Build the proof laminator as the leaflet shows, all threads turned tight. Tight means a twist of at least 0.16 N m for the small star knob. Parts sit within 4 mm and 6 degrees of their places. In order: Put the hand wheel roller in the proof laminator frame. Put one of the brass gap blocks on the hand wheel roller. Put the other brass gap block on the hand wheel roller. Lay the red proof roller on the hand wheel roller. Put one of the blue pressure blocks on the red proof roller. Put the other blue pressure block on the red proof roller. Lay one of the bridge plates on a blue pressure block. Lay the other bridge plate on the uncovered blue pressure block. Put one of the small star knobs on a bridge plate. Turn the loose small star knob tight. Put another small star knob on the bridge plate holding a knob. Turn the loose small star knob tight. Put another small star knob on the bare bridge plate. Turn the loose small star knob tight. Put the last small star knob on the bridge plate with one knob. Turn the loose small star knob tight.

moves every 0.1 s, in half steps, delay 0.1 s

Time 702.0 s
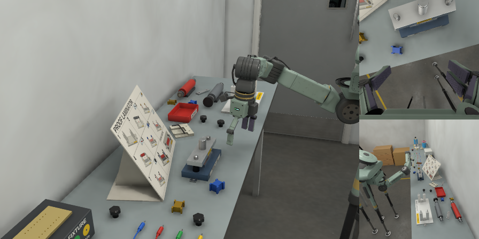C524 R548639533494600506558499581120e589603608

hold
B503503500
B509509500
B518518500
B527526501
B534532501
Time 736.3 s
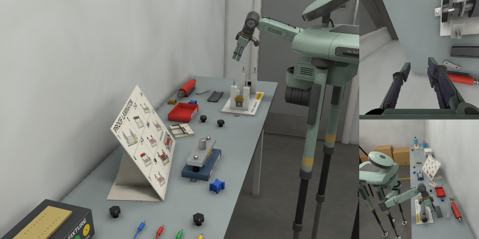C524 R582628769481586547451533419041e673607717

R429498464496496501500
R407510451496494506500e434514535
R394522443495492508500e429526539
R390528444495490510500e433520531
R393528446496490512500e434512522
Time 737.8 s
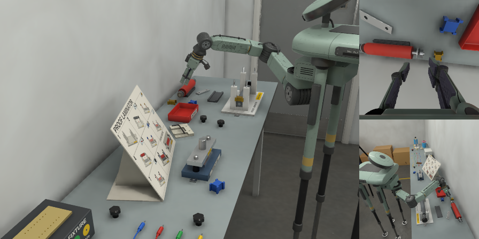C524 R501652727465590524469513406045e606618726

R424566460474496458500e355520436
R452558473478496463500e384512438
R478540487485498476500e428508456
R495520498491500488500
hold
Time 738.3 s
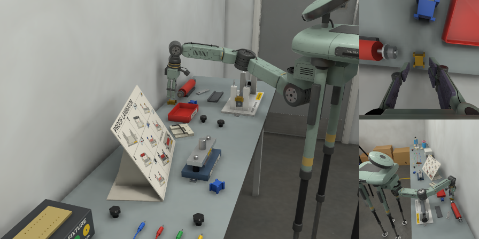C524 R487666719493600504474502403045e580621713

hold
hold
R498500501
R498502501
R498514501
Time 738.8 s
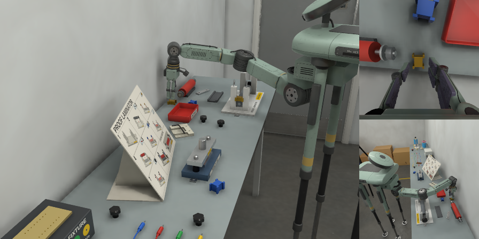C524 R487667719493600504474502403045e580622713

R498528501
R498532501
R498528501
R498516501
R500506500
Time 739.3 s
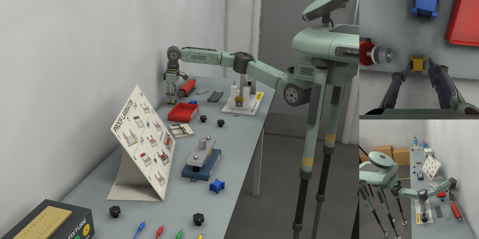C524 R486673719493600504474502403045e580625714

R500500500
R500500500500498500474
hold
hold
hold
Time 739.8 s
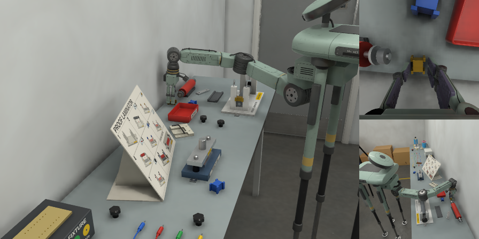C524 R486674719493600504475502403034e580625714

hold
hold
hold
hold
hold
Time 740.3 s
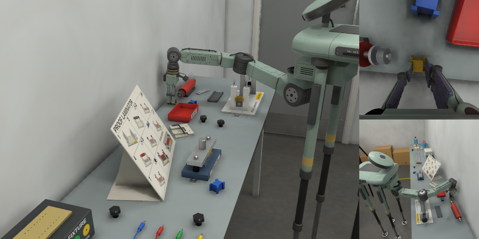C524 R486674719493600504475502403028e580625714

hold
hold
hold
R500496500
hold
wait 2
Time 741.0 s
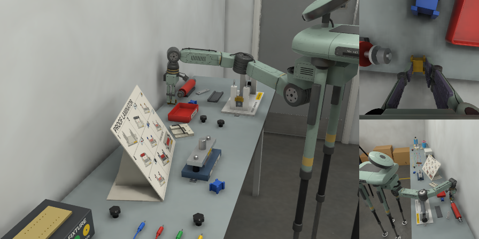C524 R486673719493600504475502403028e580625714

R502482499505502507500
R507460502507502514500
R527434509515500529500e582462543
R548422514521500539500e621456556
R573420520522502537500e634460551
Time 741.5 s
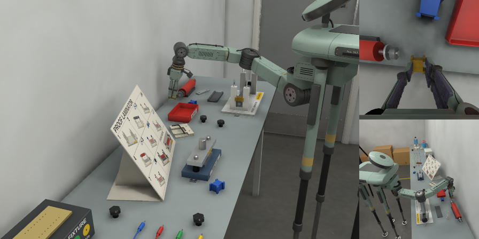C524 R491661721474595516473508404028e596618722

R589426523519502529500e633466538
R596440524515502518500e622472524
R603446526512504509500e616474513
R603452526509504501500e599478504
R607454529508504497500e597480498
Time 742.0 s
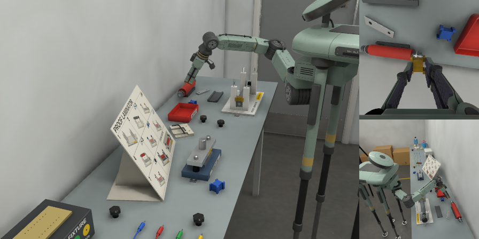C524 R518645727459586530469517407028e629611728

R608460528504506494500e595484493
R610462528504506492500e589486487
R611464530503506490500e586488484
R613466529502506489500e582490480
R612472527499506485500e575494479
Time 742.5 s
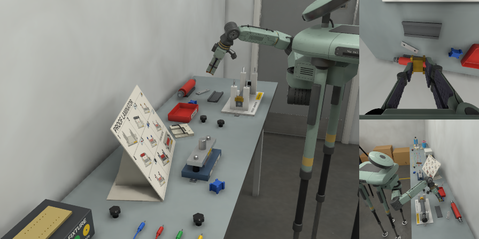C524 R548634735466587535465523409028e654607724

R615474528496506482500e572496476
R617476529491504480500e566500476
R615478528484504480500e558500477
R617484528473502478500e546504481
R611492525466502476500e535506485
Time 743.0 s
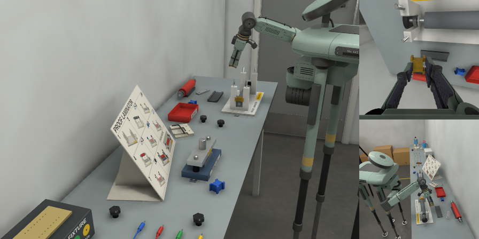C524 R579629742482595526466518408028e672608718

R595512521463500480500e524510491
R569534515465500487500e525502487
R538544510478500493500e521500488
R511542502
R500526500
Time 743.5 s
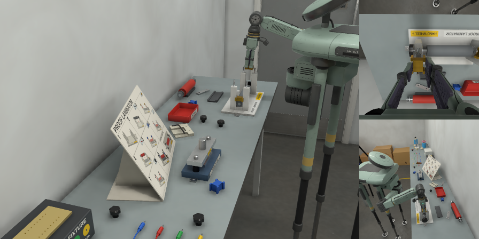C524 R594637745492600503467500406028e678610715

hold
hold
hold
R500506500501500497500
R500514500
R500518500
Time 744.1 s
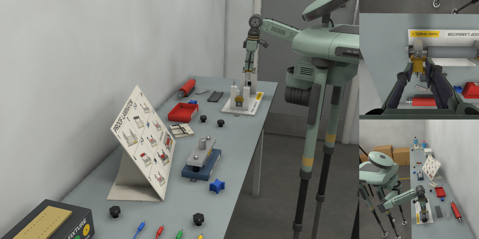C524 R594639745494600503467501406028e678611716

R500522500
R500536500
R501548502e511524502
R503554501e513522500
R502552499
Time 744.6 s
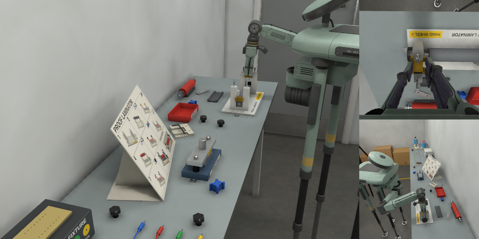C524 R594649745494600503467501406028e680616716

R500546500
R500534500
R500516500
R500504500
hold
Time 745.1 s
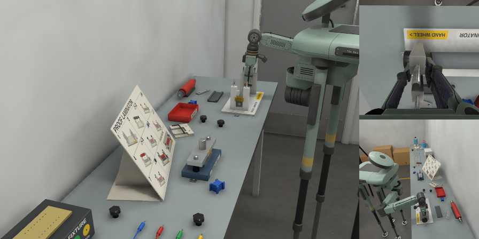C524 R594658745494600503467501406028e682621717

hold
R500500500500500500513
hold
hold
hold
hold
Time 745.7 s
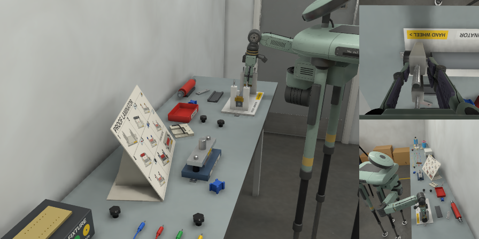C524 R594658745494600503467501406042e682621717

hold
R500488500
R500468500
R500438500e492466495
R500410500e485450493
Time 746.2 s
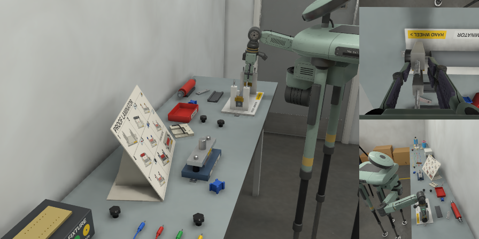C524 R594651746494600503467501406042e680617717

R488404502510496503523e482448492
R469430507526490507500
R445460514540482511500
R423482517547472513500
R409498518544462509500e472502517
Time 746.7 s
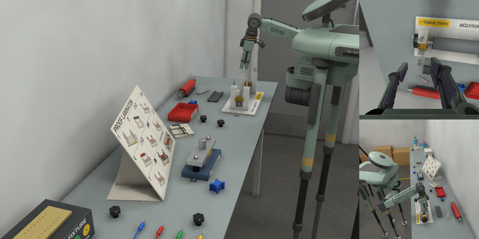C524 R583635748484595528479524405063e676609716

R403508521535454502500e460504523
R401512519528448496500e446506528
R401516519524446491500e439510531
R404520518521446488500e436510528
R409522518520444484500e432508525
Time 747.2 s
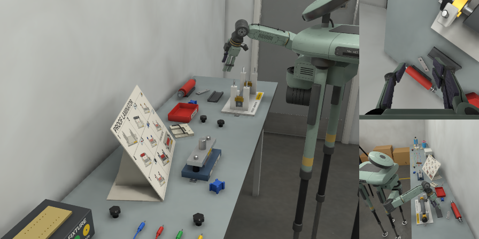C524 R557638753472587541524547415065e661610723

R409524518519444482500e430512524
R406526517517444483500e427514522
R406532517513444483500e424518519
R401538519510442481500e413522517
R401546519503444484500e407532515
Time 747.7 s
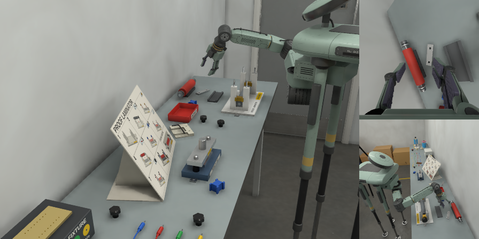C524 R532645758466587536569549447065e640614729

R401554519491446486500e398542512
R421556516483458489500e408542506
R448552508482472492500
R474536505487484494500
R491518503
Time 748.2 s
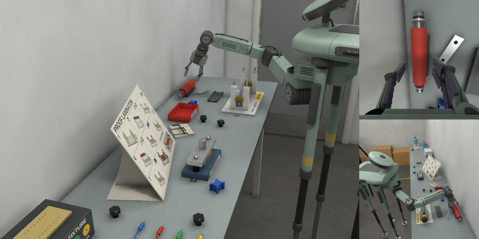C524 R513657761467593513588536469065e618623730

R498504501498498501500
hold
hold
R496516501
R491532503
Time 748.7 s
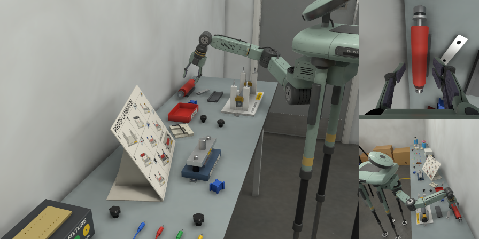C524 R513659761466593512588536470065e618624730

R483544506
R481548507
R485544506e487514500
R489534504
R494516502
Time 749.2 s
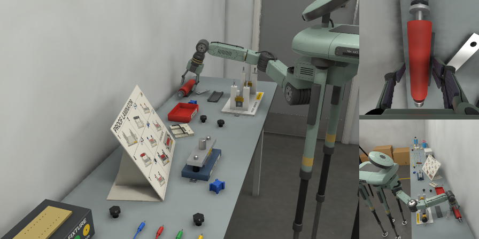C524 R509670763466593512588536470065e615629731

hold
hold
R500498500500500500476
hold
R500500500
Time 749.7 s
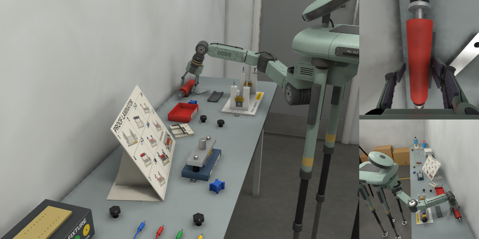C524 R509671763466593511588536470057e615630731

hold
hold
hold
R500502500500500500491
hold
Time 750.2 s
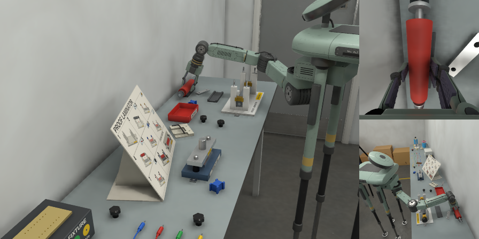C524 R509671763466593512588536470048e615630731

hold
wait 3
R502480499503500501500
R507454495504500501500
R530424483510502503500
R557408464513502506500e573452503
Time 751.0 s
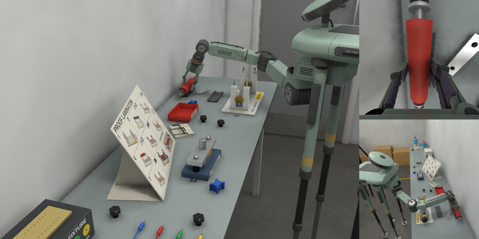C524 R510665762466593514588537470048e618626731

R577410455513502506500e592450500
R584424450508502504500e588458496
R589434446e590464490
R594438442503500501500e589470487
R598440441e589476482
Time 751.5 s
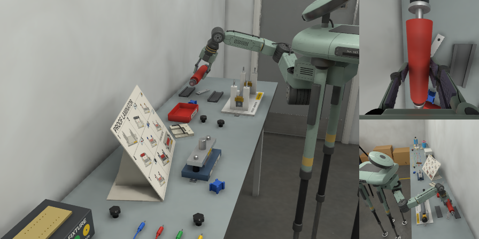C524 R531645749463590523586542472048e643615729

R599444440e586480479
R598448441e585484475
R597454439498500501500e581490472
R599460438e585498469
R603462437496500501500e586506466
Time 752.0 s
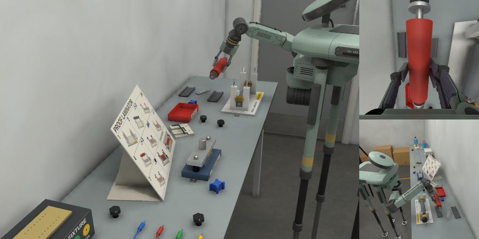C524 R558632733462590523586543472048e667612722

R604470436493500505500e588522466
R603484437491498505500e589536463
R583516448490496508500e578558469
R561546463490498508500e566574476
R531554480494498507500e541564485
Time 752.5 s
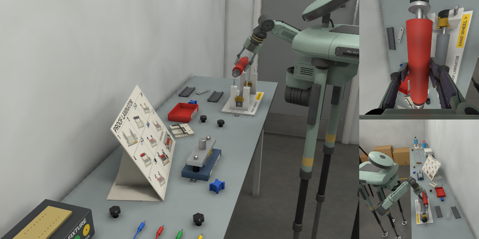C524 R583631718457589518584546471048e688624714

R512548491e520540491
R502526499
hold
R502496499
hold
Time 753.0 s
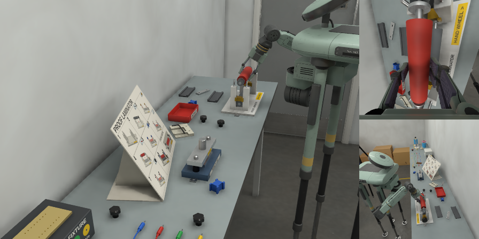C524 R585640716456588516583547470048e691630712

hold
R502504499
R502510499
R500514500
R500512500
R502516499
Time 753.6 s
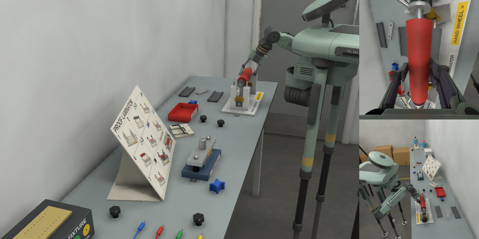C524 R585643716456588516583547470048e691633712

R501522497
R502532499
R502540499e510524492
R502538499
R502524499
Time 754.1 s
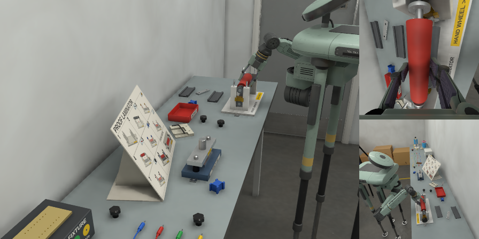C524 R585652716456588516583547470048e693639711

R500510500
hold
hold
hold
R499500498500500500513
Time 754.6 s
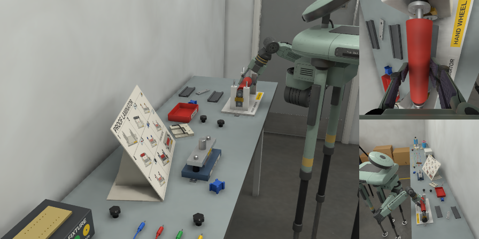C524 R585655716456588516583547470048e693641711

hold
R502500499
hold
R502496499500500500483
R509482497
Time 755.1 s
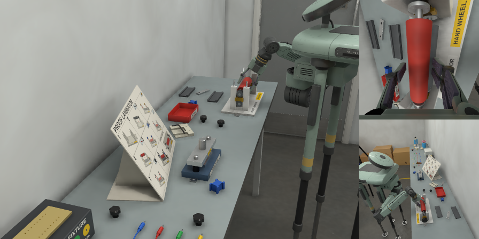C524 R585655716456588516583547470062e693641711

R518462491501502497500e508472493
R525434480505504492500e504434492
R523412464510506486500e491398493
R501418440510506486500e471384498
R474434418507506489500e452382503
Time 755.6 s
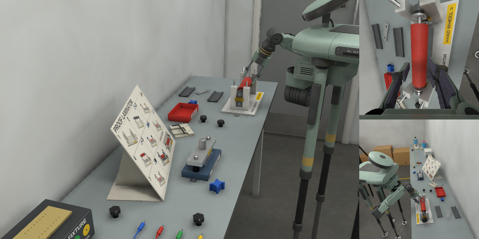C524 R590639710462590522585543470045e692621709

R452454405502506495500e437388504
R439472399497504499500e427406510
R436486396491502503500e406438528
R436492394488502507500e387466546
R437498393484502510500e374486552
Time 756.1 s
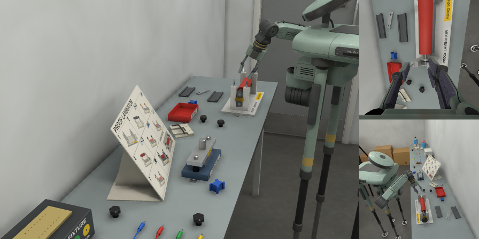C524 R576629684465591522585541466045e669599715

R440502390480500509500e362498548
R444504387477500508500e352504539
R448504387477502508500e348508526
R452506388477502506500e347512511
R456508386476500504500e344514493
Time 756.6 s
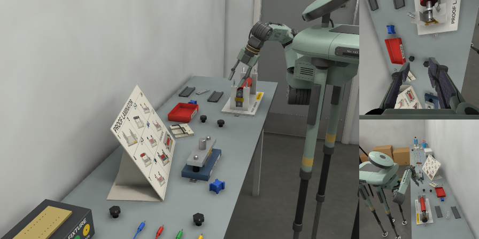C524 R562630654459591507581540457045e630599722

R459510383477502502500e344514481
R462510380477502502500e349516466
R467510382479502501500e362518455
R469512381478502499500e365522441
R471514381480502497500e370524430
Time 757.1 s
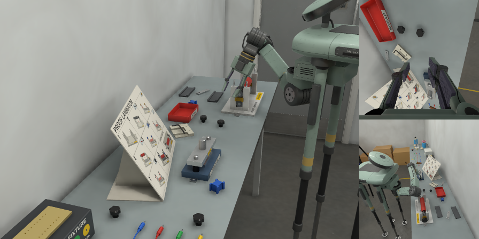C524 R552632622458590490579531448045e591602712

R471516381482502496500e379526421
R473518380484502497500e399518416
R474520382484504497500e417512413
R474520384485504495500e421522407
R474522384487504494500e431520404
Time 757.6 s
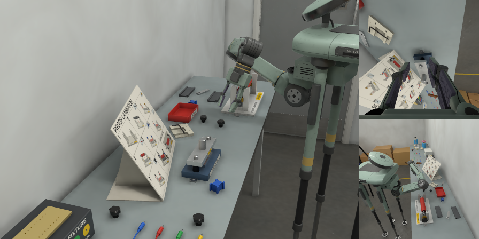C524 R545636593461590479579521442045e568605693

R474526384491502493500
R476526387493502492500
R476526387495504491500e449532391
R475532386498504490500e455536382
R473538384503504486500e470524379
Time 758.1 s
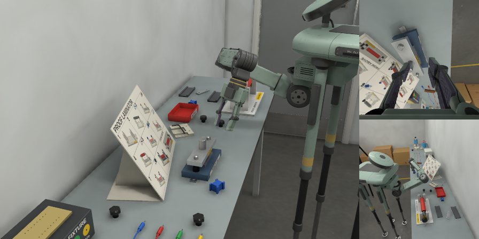C524 R538643559468591474578509438045e550612658

R474538388506504483500e485514378
R476542389512504481500
R477546391516504479500
R478552399519504476500e520516356
R480554411521502475500e535516357
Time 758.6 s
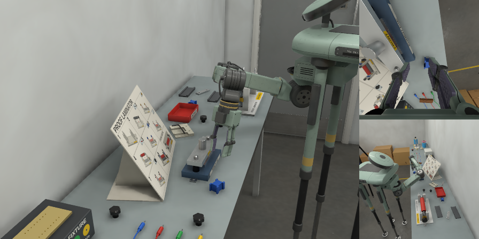C524 R532654529486598486576502435045e550616621

R486548433518502480500
R492544456516502486500
R495528481510500492500
R498512494
hold
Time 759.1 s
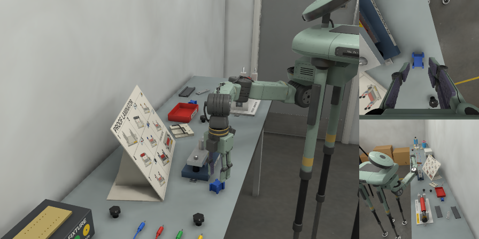C524 R529665516501600500575500434045e558621600

hold
hold
R500518500
R501538502
R501546502
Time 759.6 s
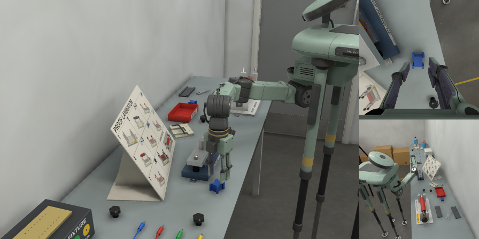C524 R529667516500600500576500434045e556623601

R500536500
R500522500
hold
hold
R500498500500500500475
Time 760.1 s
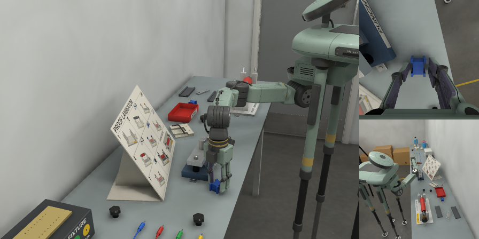C524 R529674516500600500575500434045e555626602

hold
hold
hold
hold
hold
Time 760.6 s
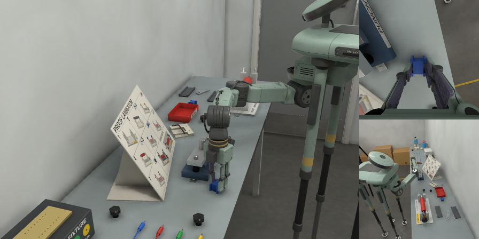C524 R529674516500600500575500434029e555626602

hold
hold
hold
hold
R501478504494502507500e492480520
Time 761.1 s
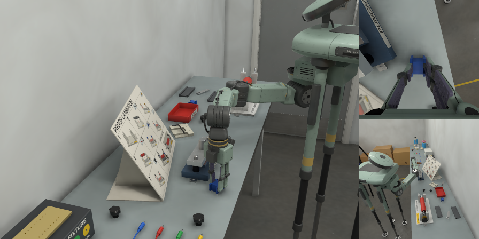C524 R529674516500600500575500434028e555626602

R502454512487504511500e484468549
R504438535478508516500e471462589
R509432559472510521500
R513430583470512524500
R518436596472516521500
